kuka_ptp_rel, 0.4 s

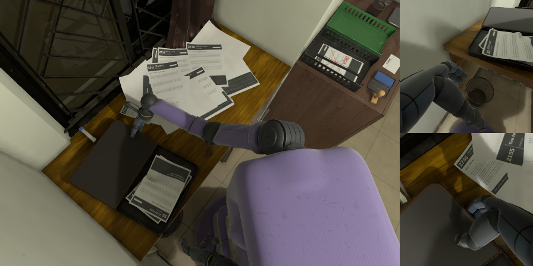R joints 32 24 26 63 28 -86 84, 539 -498 57, 50 68 -54, -11 -57 -81, 33, tips 17 16 106, 26 65 106, 7 65 106. L joints -10 1 -35 114 -2 -64 53, 309 -20 21, -15 -57 -81, -96 -10 25, 83, tips 17 11 104, 26 -92 107, 7 -92 107. Torso joints 361. Camera 364 -20 1124, -10 -39 -92, -99 13 6

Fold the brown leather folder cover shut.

R: PTP_REL {A1 -8.38, A2 -1.54, A3 1.48, A4 15.83, A5 3.95, A6 3.02, A7 -8.49}
R: GRIP(31.6)
R: SET_index({index_x 0.0, index_y -1.6, index_z 0.2})
